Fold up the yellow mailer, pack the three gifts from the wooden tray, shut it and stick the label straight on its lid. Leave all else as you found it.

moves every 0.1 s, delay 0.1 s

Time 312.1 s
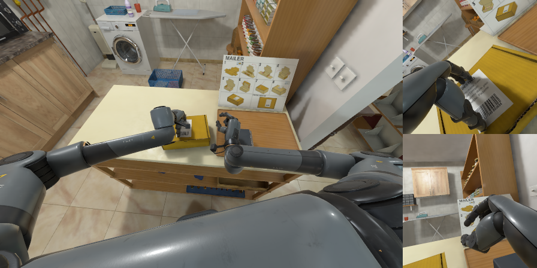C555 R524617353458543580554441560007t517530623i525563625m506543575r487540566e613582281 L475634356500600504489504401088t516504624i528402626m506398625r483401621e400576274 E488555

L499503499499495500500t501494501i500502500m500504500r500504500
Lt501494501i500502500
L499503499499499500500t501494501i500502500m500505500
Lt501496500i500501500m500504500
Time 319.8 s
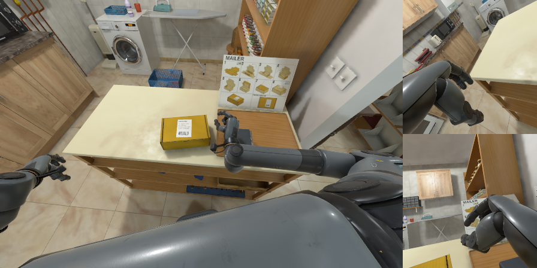C555 R521614354453540579552441561007t517530623i525563625m506543575r487540566e613581281 L366627294489599512567517427061t517492624i527415625m506415625r484414621e384516211 E488555

R477481503507485504500e501499500
R473478502507482503500e501497502
R470476500508479503500e501497502
R468474498508477503500e500497502
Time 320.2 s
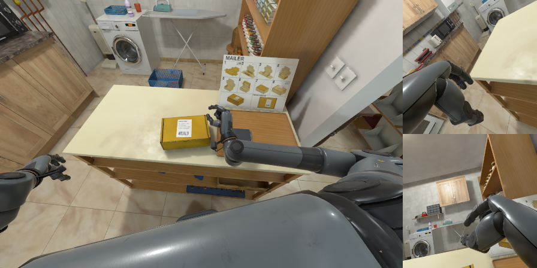C555 R510606355435530569541437566007t517530623i525563625m506543575r487540566e613581281 L366627294489599512567517427061t517492624i527415625m506415625r484414621e384516211 E488555

R467473494508475501500e500496503
R467474490508474499500e500496504
R468475487507472497500e500496505
R470477484506472494500e499495506
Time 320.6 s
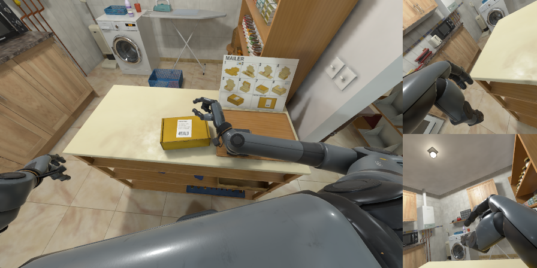C555 R495595352413522544517430569007t517530623i525563625m506543575r487540566e612580283 L366627294489599512567517427061t517492624i527415625m506415625r484414621e384516211 E488555

R473480483505472491500e499494507
R478485483504473487500e498494508
R483490485502476483500e498494509
R489493489501480480500e498494510
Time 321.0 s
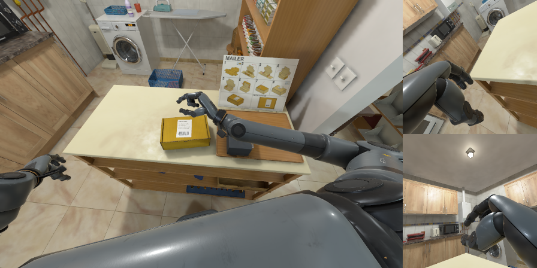C555 R482587343406533508479425563007t517530623i525563625m506543575r487540566e612578286 L366627294489599512567517427061t517492624i527415625m506415625r484414621e384516211 E488555

R497497494501484477500e497493510
R504500500500489475500e497493509
R510501506500494474500e498492509
R517501512500499473500e498491509
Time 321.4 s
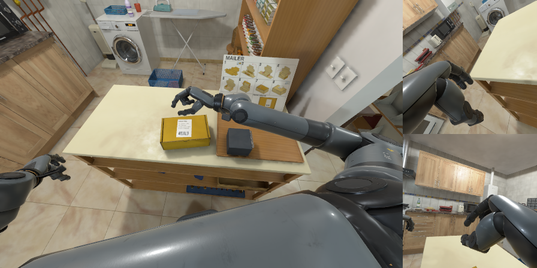C555 R481587340423562487441439553007t517530623i525563625m506543575r487540566e611575290 L366627294489599512567517427061t517492624i527415625m506415625r484414621e384516211 E488555

R523500518499505473500e497492509
R527497522500509474500e498492508
R530493523500513477500e497492508
R533490523500515479500e498493507
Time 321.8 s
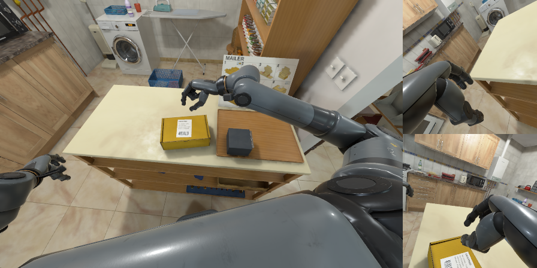C555 R492587347453588490425466557007t517530623i525563625m506543575r487540566e609571294 L366627294489599512567517427061t517492624i527415625m506415625r484414621e384516211 E488555

R535487523501517481500e497493507
R534485521502518483500e498493506
R532483519502518486500e498493506
R530483515502517489500e497495505
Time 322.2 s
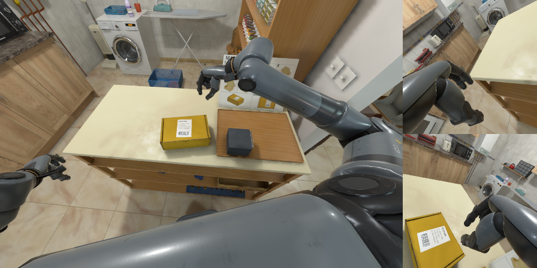C555 R508582358478598500435485575007t517530623i525563625m506543575r487540566e608568297 L366627294489599512567517427061t517492624i527415625m506415625r484414621e384516211 E488555

R527484512502516491500e498495504
R523486509502514493500e498495504
R518488507501511495500e499497503
R513491504501508496500e498498503
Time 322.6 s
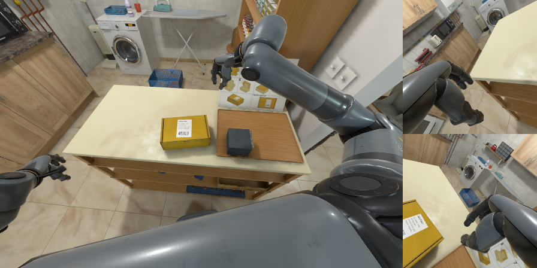C555 R520575364492599507454491588007t517530623i525563625m506543575r487540566e608566298 L366627294489599512567517427061t517492624i527415625m506415625r484414621e384516211 E488555

R508494502501505497500
R504498501
hold
hold
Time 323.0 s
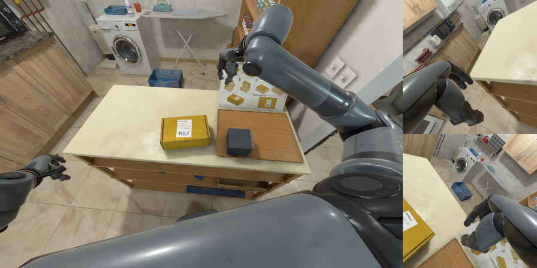C555 R525572366497600508461491592007t517530623i525563625m506543575r487540566e608565299 L366627294489599512567517427061t517492624i527415625m506415625r484414621e384516211 E488555

hold
hold
hold
R499500499
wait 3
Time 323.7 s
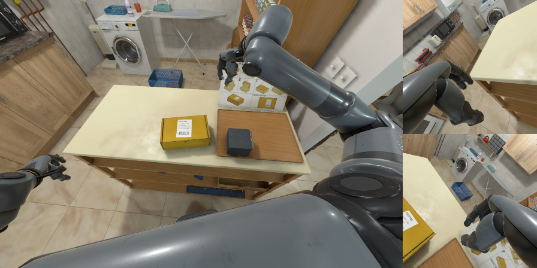C555 R524572366497600508461491592007t517530623i525563625m506543575r487540566e608565299 L366627294489599512567517427061t517492624i527415625m506415625r484414621e384516211 E488555

Rt500498501i500503501m500500502
Rt499489503i501514503m500502514r500499506
Rt499474502i503528502m500516535r501500526
Rt500465499i503532499m500545545r499526550
Rt501469496i503528496m500553533r495563546
Rm500544513r495564525
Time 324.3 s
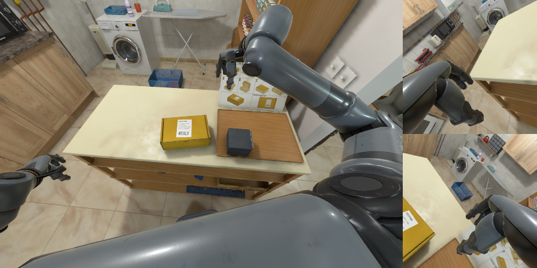C555 R524572366497600508461491592053t516505626i527591627m506560612r487542597e608565299 L366627294489599512567517427061t517492624i527415625m506415625r484414621e384516211 E488555

Rm500524501
Rm500511499r499514498
hold
Rr500502499 B500500506
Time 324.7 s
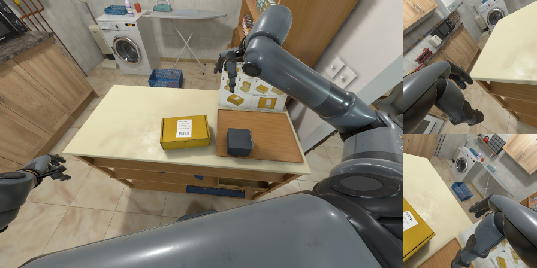C555 R524572366497600508461491592096t517487622i529604624m506605625r482605622e608565299 L366627294489599512567517427061t517492624i527415625m506415625r484414621e384516211 E488555

B500500521
R499500500 L500500499 B500500540
R497499500 B500500552
L498501498 B500500551
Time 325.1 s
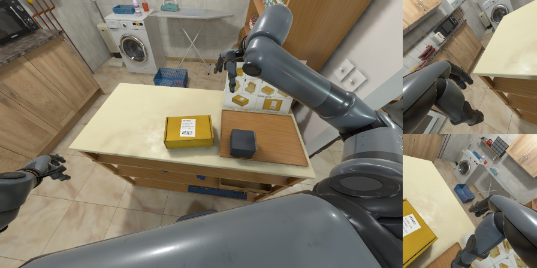C555 R524572366496600508461491592096t517487622i529604624m506607625r482607621e607565299 L365626293488599512567517427061t517492624i527415625m506415625r484414621e383516211 E488555

B500500540
B500500521
L502498501 B505500504
R504501500 L503498502 B517500497
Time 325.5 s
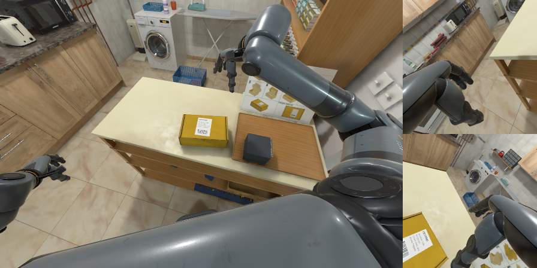C555 R524572366497600508461491592096t517487622i529604624m506607625r482607621e608565300 L366627293489599512567516427061t517492624i527415625m506415625r484414621e385516211 E488555

B528500498
R499503506 B529500500
B518500500
hold
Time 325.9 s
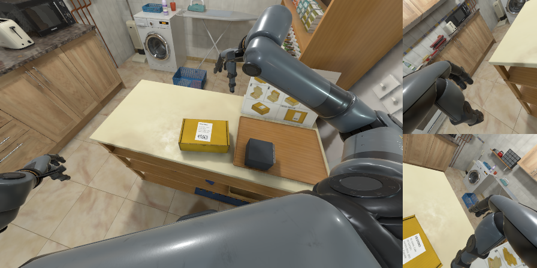C555 R524572366497600508461491592096t517487622i529604624m506607625r482607621e607565298 L366627293488599512567517427061t517492624i527415625m506415625r484414621e384516211 E488555

hold
hold
L501498497
L499502505500500500500
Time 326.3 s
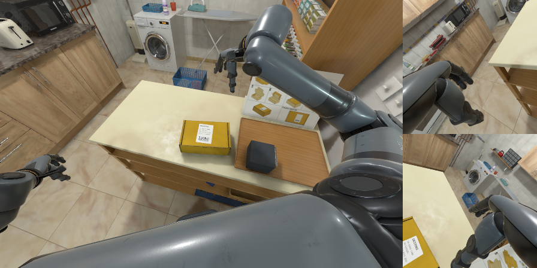C555 R524572366497600509461491592096t517487622i529604624m506607625r482607621e607565300 L366626294488599512567517428061t517492624i527415625m506415625r484414621e383516213 E488555

L498503506
hold
hold
hold
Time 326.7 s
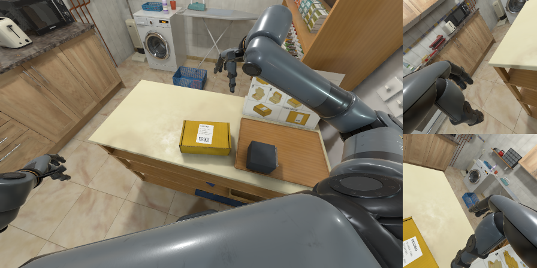C555 R524573365497600508461492592096t517487622i529604624m506607625r482607621e608565298 L366627293489599512567517427061t517492624i527415625m506415625r484414621e384516210 E488555

hold
hold
hold
hold
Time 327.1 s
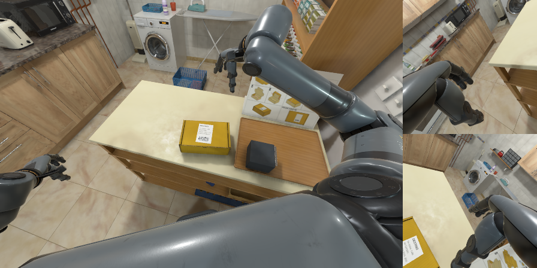C555 R524572366497600508461491592096t517487622i529604624m506607625r482607621e608565299 L366627294488599512567517428061t517492624i527415625m506415625r484414621e384516211 E488555

hold
hold
hold
hold
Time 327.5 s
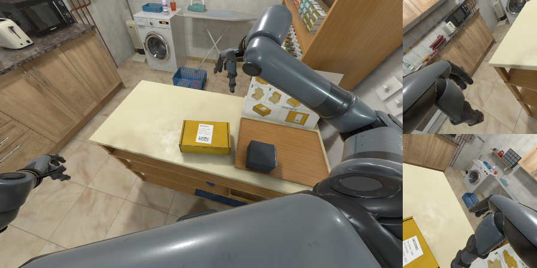C555 R524572366497600508461491592096t517487622i529604624m506607625r482607621e608565299 L366627294488599512567517428061t517492624i527415625m506415625r484414621e384516211 E488555

hold
hold
hold
hold
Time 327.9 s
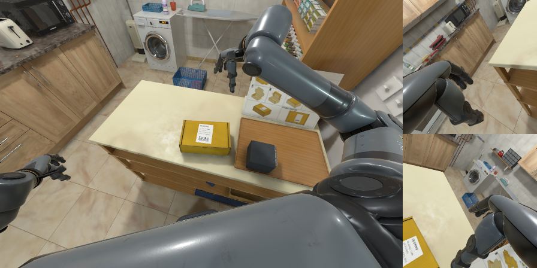C555 R524572366497600508461491592096t517487622i529604624m506607625r482607621e608565299 L366627294488599512567517428061t517492624i527415625m506415625r484414621e384516211 E488555

hold
hold
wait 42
R479500502499504503500t500510502i500496501m500496500r500496500
R458501505499507505500t500516502i499491501m500490500r501490500
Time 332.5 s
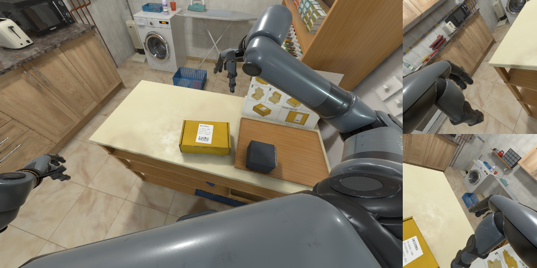C555 R523572366496600508462491592096t517487622i529604624m506607625r482607621e607565299 L366627294488599512567517428061t517492624i527415625m506415625r484414621e384516211 E488555

R449501507499508505500t500516501i499490500m500488500r501488500
R448502506499509506500t500512500i499492499m500488500r501488500
R450501505500509506500t499511500i499492499m500488500r501488500
R452500505500508506500t499507500i499489500m500488500r501488500
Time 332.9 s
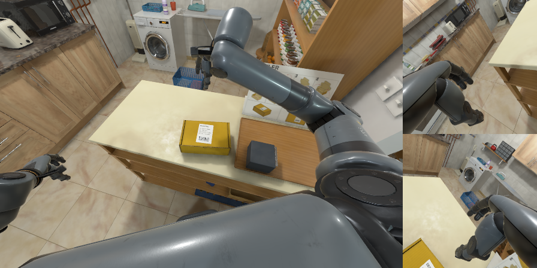C555 R501573368489599507475490596069t517506624i528591625m506592624r483592621e592568311 L366627294488599512567517428061t517492624i527415625m506415625r484414621e384516211 E488555

R452501505500508506500t500508500i500498500m500499500r500495500
R451502505499509506500t501519498i500493500m500498500r500497500
R450501505499509507500t500501500i500496500m500496500r500497500
R450501505500508507500t500507499i499492500m500494500
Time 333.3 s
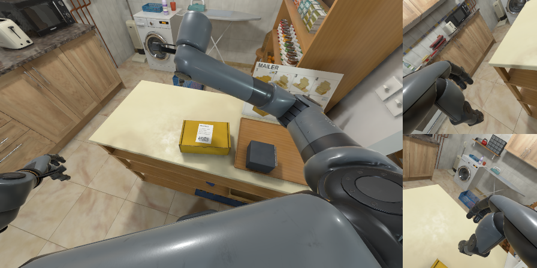C555 R479573370481598508489490599046t517521623i527583625m506586625r484584621e573569319 L366627294488599512567517428061t517492624i527415625m506415625r484414621e384516211 E488555

R451501505500508506500t500491501i500499500m500497500e458494507
R452501505500508506500t500493500i500501500m500499500
R452501506500509506500
R451501506499509506500
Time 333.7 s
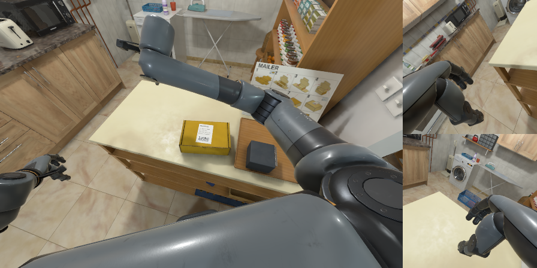C555 R457574372474596510503491600050t517514624i527580625m506581625r484581621e553567322 L366627294488599512567517428061t517492624i527415625m506415625r484414621e384516211 E488555

R450501505499508507500
R451501505500508507500
R452502505500509506500e455484489
R455505505500508506500
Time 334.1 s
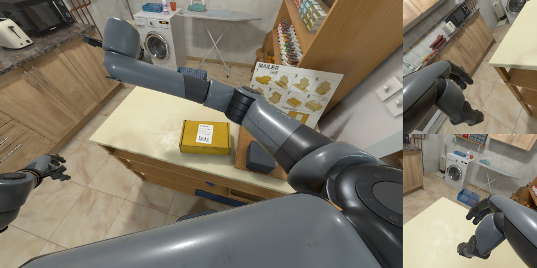C555 R435574374467594512517493598052t517512623i527581625m506581625r484581621e532563319 L366627294488599512567517428061t517492624i527415625m506415625r484414621e384516211 E488555

R463513505500506505500
R473521504500505504500
R487515503500503503500
R498505501
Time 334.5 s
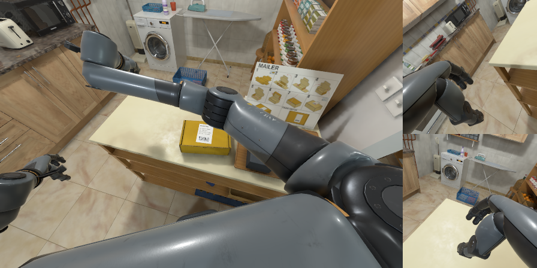C555 R420580376463592515526494596052t517512623i527581625m506581625r484581621e516558313 L366627294488599512567517428061t517492624i527415625m506415625r484414621e384516211 E488555

hold
hold
hold
hold
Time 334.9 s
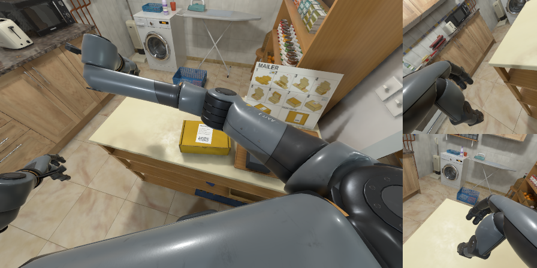C555 R420581376462591515526495596052t517512623i527581625m506581625r484581621e515559312 L366627294488599512567517428061t517492624i527415625m506415625r484414621e384516211 E488555

R499501501
hold
hold
hold
R523497502
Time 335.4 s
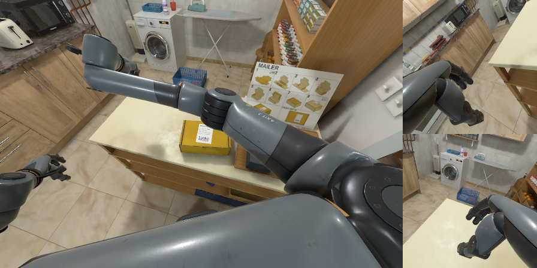C555 R420581376462591515526495596052t517512623i527581625m506581625r484581621e515558312 L366627294488599512567517428061t517492624i527415625m506415625r484414621e384516211 E488555

R545495504e544518519
R555495506e550518518
R555496505e547515513
R554496504e546514508
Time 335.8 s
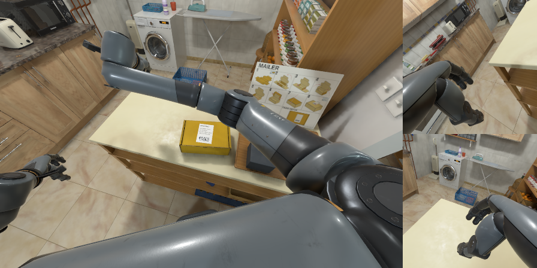C555 R435579378462591516526494596052t517512623i527581625m506581625r484581621e530564318 L366627294489599512567517427061t517492624i527415625m506415625r484414621e384516211 E488555

R552495503e544514504
R551495503e544511502
R552496504e543509499
R554496505e543508496
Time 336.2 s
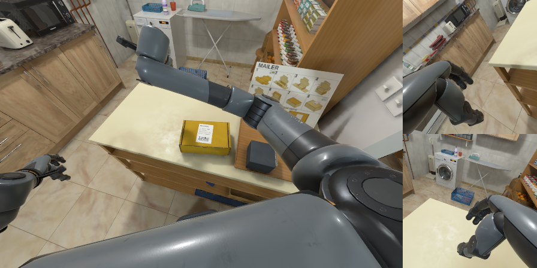C555 R458577380462591515526495596052t517512623i527581625m506581625r484581621e550570321 L366627294489599512567517428061t517492624i527415625m506415625r484414621e384516211 E488555

R554496504e542506494
R553495504e541505492
R552495504e539503490
R551495504e539503487
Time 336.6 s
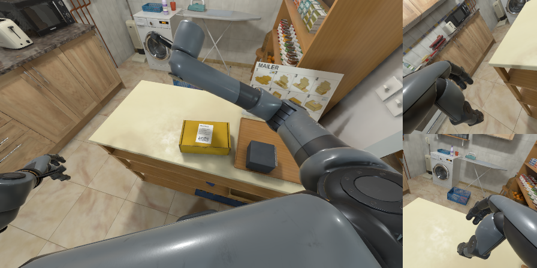C555 R481575382461591515526495596052t517512623i527581625m506581625r484581621e568573318 L366627294488599512567517427061t517492624i527415625m506415625r484414621e384516211 E488555

R552495504e538501485
R552495504500501499500e536500484
R552495504e535499482
R552495504500500500500
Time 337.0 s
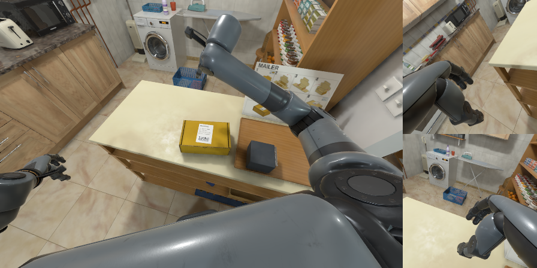C555 R504573384462591515526495596052t517512623i527581625m506581625r484581621e585574312 L366627294488599512567517427061t517492624i527415625m506415625r484414621e384516211 E488555

R551496504
R551497505
R551497507
R551498511
